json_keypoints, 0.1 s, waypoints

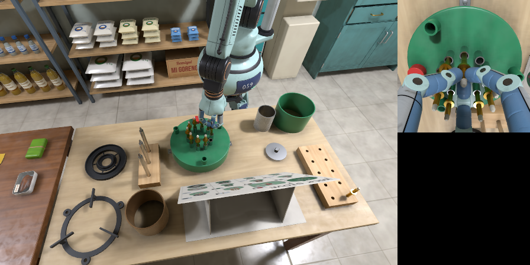R 244 -314 160, -1 1 -100, 61 -79 -1, 4, tips 0 -10 146, 9 5 146, -8 5 146. Base. Camera 654 -610 766, -52 30 -80, 52 86 -1
{"arm": {"points": [245.3, -314.5, 279.6, 236.4, -304.4, 159.8, 250.9, -323.2, 159.5], "thumb": [0.0, -10.1, 145.7], "index": [8.9, 5.1, 145.8], "middle": [-7.9, 4.7, 146.1]}, "base": [0.0, 0.0, 0.000]}

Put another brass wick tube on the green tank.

{"arm": {"points": [243.5, -313.7, 269.6, 236.9, -305.1, 149.6, 250.4, -322.5, 149.7], "thumb": [0.0, 3.6, 137.7], "index": [-9.9, -5.4, 132.7], "middle": [11.1, -6.7, 132.1]}, "base": [-0.3, -0.1, 0.000]}
